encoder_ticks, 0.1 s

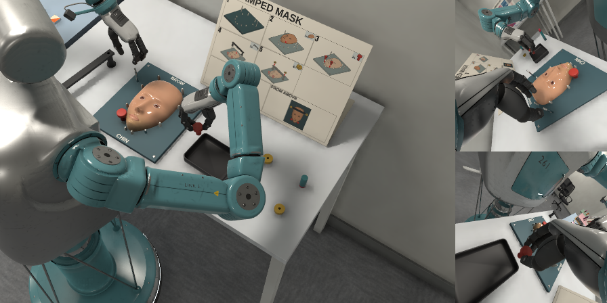R joints 62 39 -46 105 102 -101 -66, 395 -157 96, 1 -1 -100, -60 80 -1, 18, tips 15 30 124, 25 64 126, 7 62 125. L joints 121 56 -116 126 103 -40 -12, 400 131 133, 0 0 -100, -26 96 0, 38, tips 15 -20 125, 24 -73 125, 6 -73 125. Torso joints 279. Base. Camera -86 -738 1154, 38 38 -84, 72 -70 2
2748,2489,1521,3246,3205,898,1299,18,15,30,124,25,64,126,7,62,125,3419,2681,730,3482,3222,1589,1913,38,15,-20,125,24,-73,125,6,-73,125,279,0,0,2048

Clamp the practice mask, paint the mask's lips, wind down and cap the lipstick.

2798,2419,1427,3272,3232,899,1281,3,18,58,113,22,49,121,6,49,119,3421,2682,731,3484,3224,1587,1913,38,15,-20,125,23,-74,126,6,-73,125,278,0,0,2048
